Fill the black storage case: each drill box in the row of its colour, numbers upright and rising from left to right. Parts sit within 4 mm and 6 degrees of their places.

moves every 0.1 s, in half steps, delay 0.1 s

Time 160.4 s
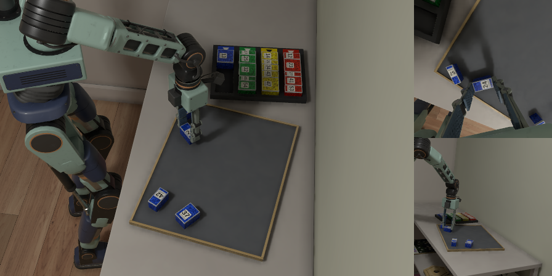C552 R495811501500600500556500417049e427691472

hold
R500484500
R501466502
R502454506500506500500
R507450514500516500500
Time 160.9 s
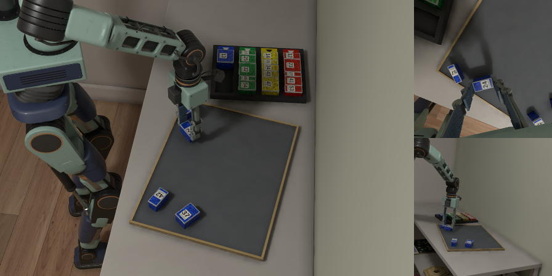C552 R495807501500600500556500417049e426689473

R517458537501538502500
R524468557500558500500
R530482568500568500500
R529490571502570499500
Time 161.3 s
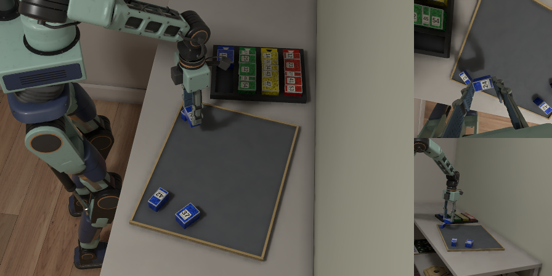C552 R498798508500600500532499405049e429682479

R530494570502570499500
R530496570502572499500
R530500568500572500500
R530500568499572498500
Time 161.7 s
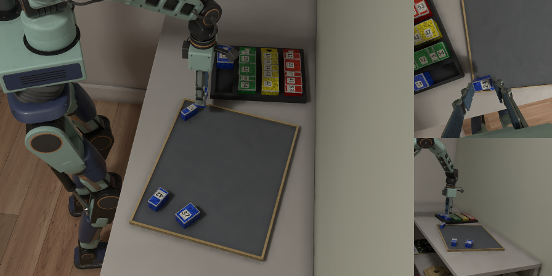C552 R504797524500600500479500402049e440677489

R531500572499572498500
R529498572502572499500
R529500572502574499500
R530500568499572498500
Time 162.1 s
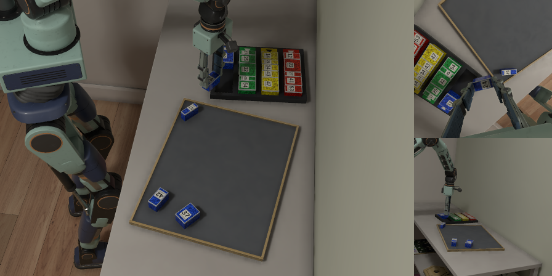C552 R510797539500600500432500427049e451674501

R530504570499574498500
R530506570502572499500e541510545
R529512566502568499500e541528522
R524516557500560500500e541532515
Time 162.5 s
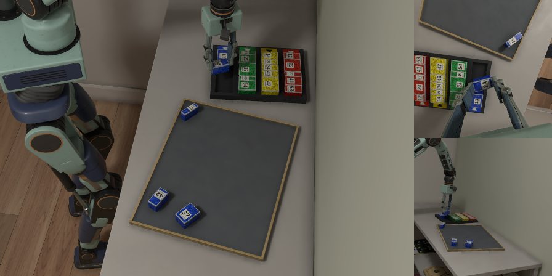C552 R517797554500600500404500473049e460674513

R516518539500542500500e529522516
R508516523501522497500
R503512508501508497500
R500506500
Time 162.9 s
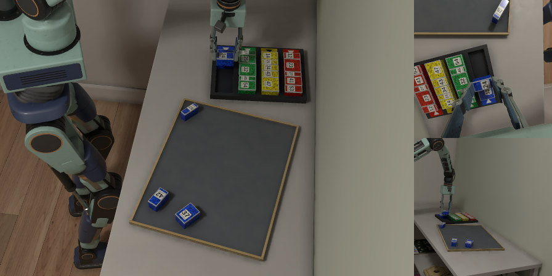C552 R520801563500600500400500504049e466680516

hold
R500502500
hold
hold
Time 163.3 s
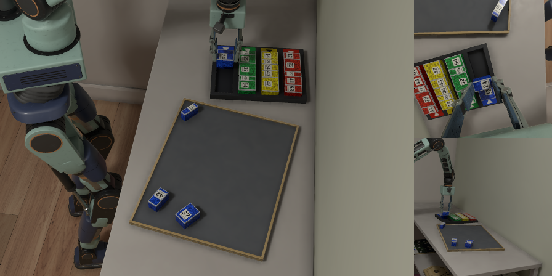C552 R520802563500600501400500505049e467680516

hold
R500506500
R500514500e511518488
R501522502e514528480
R500526500
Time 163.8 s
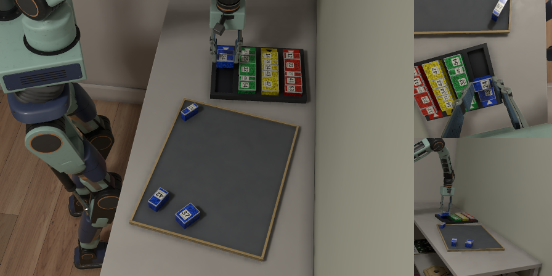C552 R520804564500600500400500505049e468681516

R501528502
R501526502
R500522500
R500516500
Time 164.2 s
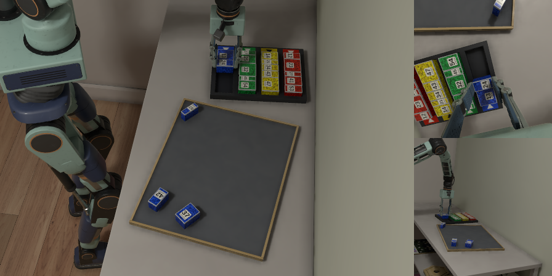C552 R520809564500600500400500505049e471686514

hold
R500502500
hold
hold
R500502500500500500510
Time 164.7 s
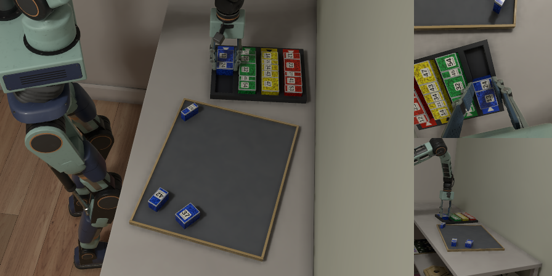C552 R521811564500600501400500505049e471687515

R500502500500500500505
hold
hold
R500492500
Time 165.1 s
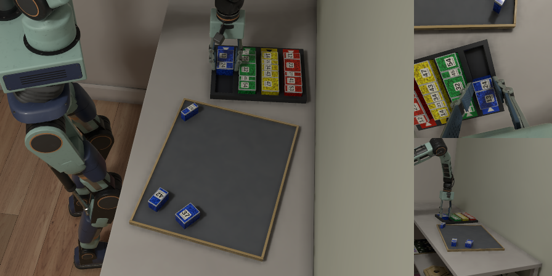C552 R521812564500600501400500505054e472687515

R500478500
R497460486500498500500
R491448461500494500500
R485452433501488502500
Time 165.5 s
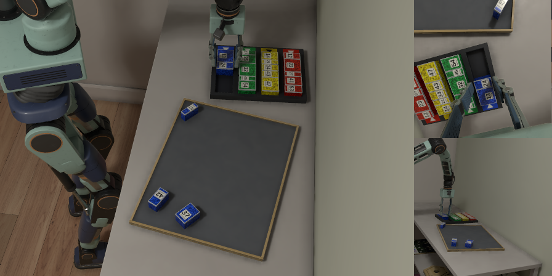C552 R520806562500600501400500504054e469684514

R480466412501484502500
R481482401500484500508
R477492398500482500500
R479498395500482500500
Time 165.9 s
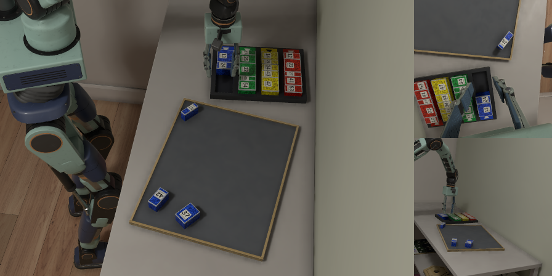C552 R516799543501600501400501493060e458679503

R478502393499482503500
R477500398499482503500
R477500398500482500500
R477500396500482500500
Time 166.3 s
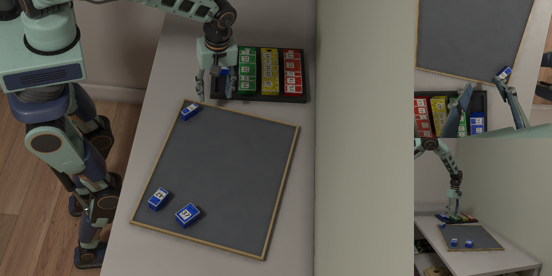C552 R512799520500600501402500479062e446680491

R479502395498482501500
R479500397498482501500
R479500397500482500500
R479500395500482500500
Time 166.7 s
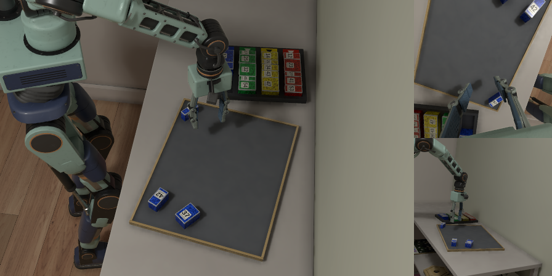C552 R507799497500600501406500466062e435682482

R479500395498482501500
R477500398498482501500
R477500396498482501500
R479502397499482498500
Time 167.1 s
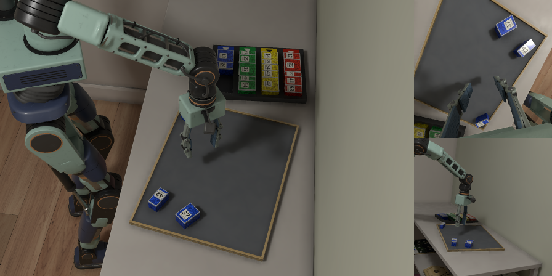C552 R503799475500600501412501453062e426687474

R478500393497482499500
R479502395498482501500
R478504400498482501500
R481510407498484501500
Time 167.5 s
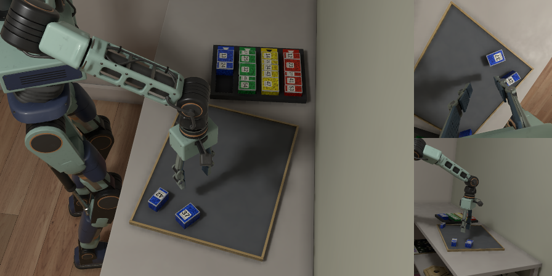C552 R498799452500600501419501442062e419693469

R484514423498486501500
R489516444498490501500
R493516468
R497514486499498498500
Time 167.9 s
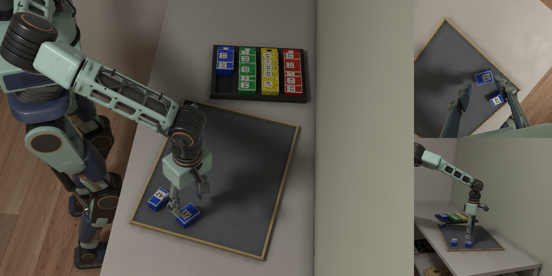C552 R495802437500600501424501435062e418701465

hold
R502504499
R503502501498500501500
R500502500
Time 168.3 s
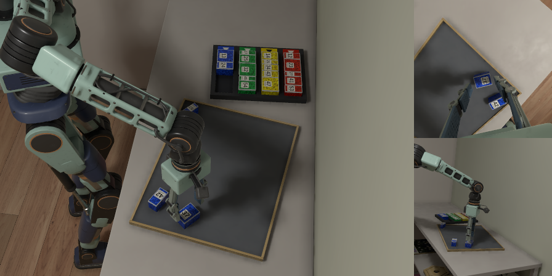C552 R495804436501600501425501434062e417702464

hold
hold
hold
R500512500
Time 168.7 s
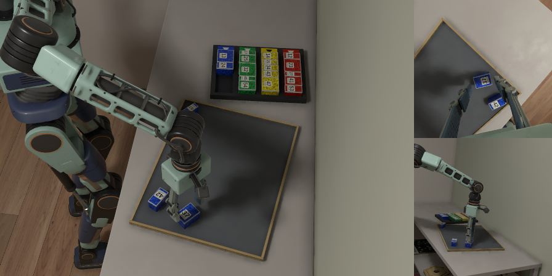C552 R495804436501600500425501434062e418702464

R500522500
R500528500
R500524500500500500492
R500518500
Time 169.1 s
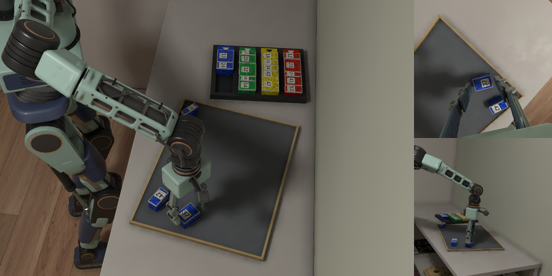C552 R495809436500600500425501434062e418704463

R500510500
hold
hold
R500500500500500500489
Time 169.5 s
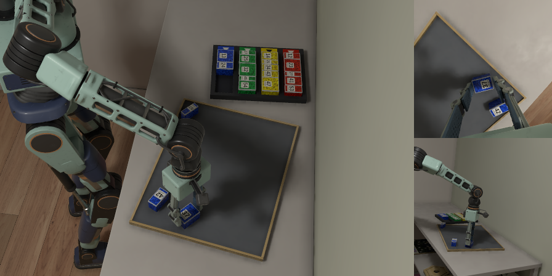C552 R495811436500600500425501434054e419706463

hold
hold
hold
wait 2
R500484500
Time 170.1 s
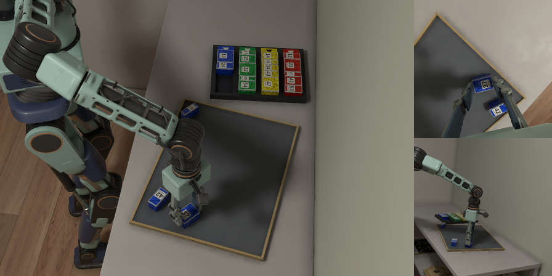C552 R495810436500600500425501434049e419706463

R501464502
R505444520500504500500
R509438545500508500500
R517452573500514500500
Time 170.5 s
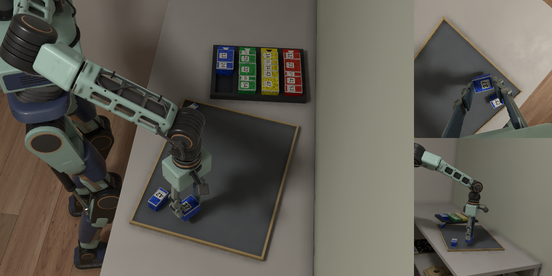C552 R496802439501600500423501436049e418701464

R521472597501518502500
R524488606503520501500
R525494608502520499500
R525498610502520499500
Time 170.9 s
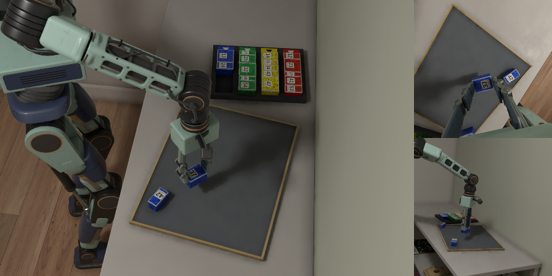C552 R500796459500600500415500447049e420691470

R523500609500520500500
R523502610500520500500
R525500608502520499500
R524500606503520501500
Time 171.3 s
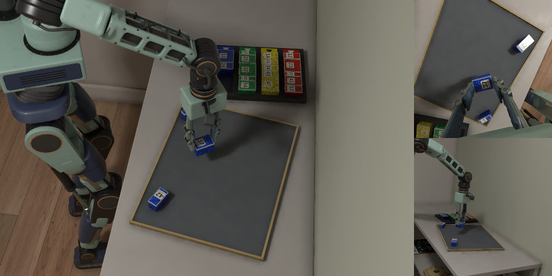C552 R505796483500600499408500460049e427684477

R524500606503520501500
R525500610502520499500
R523498610502520499500
R523498609500520500500
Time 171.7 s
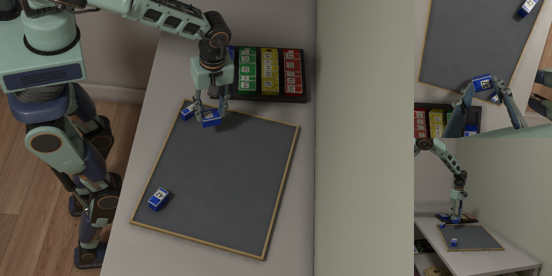C552 R510796506500600500403500474049e437680484

R525500608500520500500
R525500608502520499500
R524500606502520499500
R525502608500520500500
